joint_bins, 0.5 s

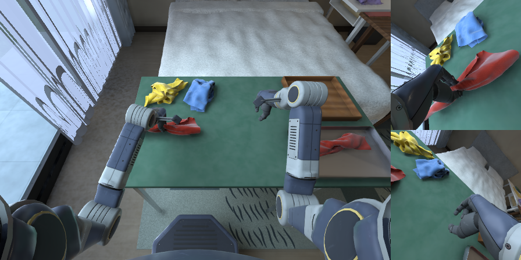R joints 29 25 -22 102 18 -90 -8, 496 -245 933, 0 0 -100, 99 14 0, 15, tips 15 26 125, 15 68 125, 7 44 74, -10 40 66, -21 39 60. L joints 24 18 -41 93 3 -73 15, 501 139 835, -2 0 -100, -100 6 2, 1, tips 16 -35 126, 23 -51 126, 4 -51 125, -13 -48 122, -28 -49 109. Torso joints 600. Base. Head 0 57. Camera 72 0 1452, 56 0 -83, 0 -100 0

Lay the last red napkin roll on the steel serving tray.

128 128 128 128 128 128 128 40 128 128 128 128 128 128 128 128 128 128 128 128 128 128 128 123 142 132 132 138 105 130 0 128 128 128 128 128 128 128 128 128 128 128 128 128 128 128 128 128 128 128 128 128
